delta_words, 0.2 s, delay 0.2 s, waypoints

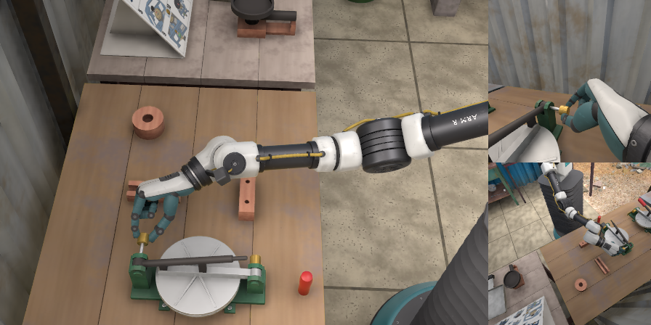R -182 1055 570, -33 64 -69, -91 -41 6, 7, tips 16 30 124, 16 60 125, 7 45 63, -10 43 56, -22 42 51. Base. Camera 1148, 1 82 58, 100 -1 0

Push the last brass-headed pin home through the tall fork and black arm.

R near 4 close 7t506543477i509459475m500500500r500501500l501499500 B500500500
